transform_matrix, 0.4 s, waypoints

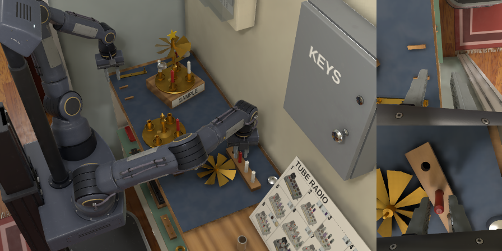R 612 -172 76, -1 1 -100, 94 -35 -1, 26. L 295 381 136, 0 -1 -100, -99 17 0, 32. Base. Camera 34 -1103 1386, 26 64 -73, 92 -40 -3
right matrix: 0.349 0.937 -0.006 0.612 0.937 -0.349 0.007 -0.172 0.005 -0.008 -1.000 0.076; gripper: 0.026
left matrix: -0.168 -0.986 -0.001 0.295 -0.986 0.168 -0.006 0.381 0.006 0.000 -1.000 0.136; gripper: 0.032
base: 0.000 0.000 0.000

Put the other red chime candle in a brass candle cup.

right matrix: 0.349 0.937 -0.005 0.612 0.937 -0.349 0.008 -0.172 0.005 -0.008 -1.000 0.076; gripper: 0.007
